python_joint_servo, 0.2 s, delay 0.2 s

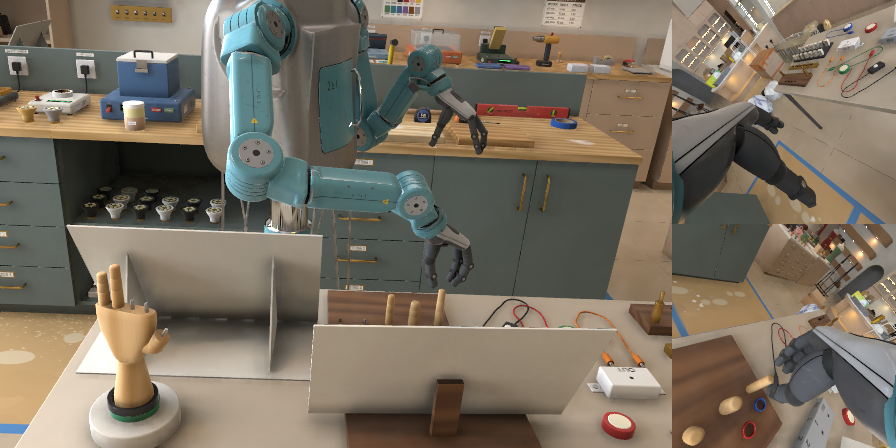R joints 28 46 -43 94 62 -49 -19, 456 -234 118, -1 0 -100, 69 72 0, 28, tips 15 25 124, 24 69 125, 6 68 125. L joints 11 6 -15 141 -3 -112 15, 370 176 278, 0 0 -100, -100 0 0, 96, tips 15 12 123, 21 -106 124, 4 -106 125. Torso joints 449. Base. Camera 645 -1321 686, -33 86 -39, 92 38 5
right.servo_j([0.484, 0.810, -0.755, 1.641, 1.088, -0.861, -0.332])
right.gripper.move(0.028)
right.move_thumb(0.015, 0.025, 0.124)
right.move_index(0.024, 0.069, 0.125)
right.move_middle(0.006, 0.068, 0.125)
left.servo_j([0.183, 0.104, -0.270, 2.464, -0.044, -1.952, 0.269])
left.gripper.move(0.096)
left.move_thumb(0.015, 0.012, 0.123)
left.move_index(0.021, -0.106, 0.124)
left.move_middle(0.004, -0.106, 0.125)
torso.move(0.449)
base.move(0.000, 0.000, 0.000)

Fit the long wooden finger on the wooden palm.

right.servo_j([0.479, 0.784, -0.766, 1.592, 1.087, -0.834, -0.365])
right.gripper.move(0.021)
right.move_thumb(0.016, 0.032, 0.123)
right.move_index(0.023, 0.067, 0.125)
right.move_middle(0.006, 0.066, 0.125)
